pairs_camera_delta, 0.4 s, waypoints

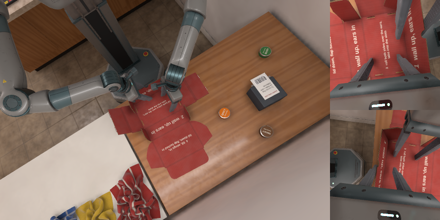R -96 -87 959, 47 11 88, 44 83 -34, 58. L 13 -42 959, -11 39 91, -45 -84 31, 88. Base. Camera 922, -16 -26 -95

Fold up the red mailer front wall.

R: position x=+12 y=-3 z=+4 rotation rx=+5.7 ry=+7.2 rz=-3.4 grip=-1 | L: position x=+0 y=+0 z=+13 rotation rx=+0.5 ry=+0.1 rz=+0.7 grip=+1 | base forward=+0 left=+0 turn_left=+0.0
